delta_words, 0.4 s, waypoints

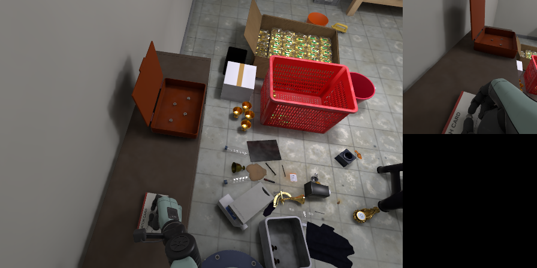R -109 779 147, -52 85 6, 12 0 99, 1, tips 18 34 106, 18 57 108, 6 44 68, -10 41 60, -21 40 54. Camera 807, 5 87 49, 100 -6 0

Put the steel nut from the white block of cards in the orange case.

R up 27 close 1t500502499i500497498m500500499r500501500l500500500
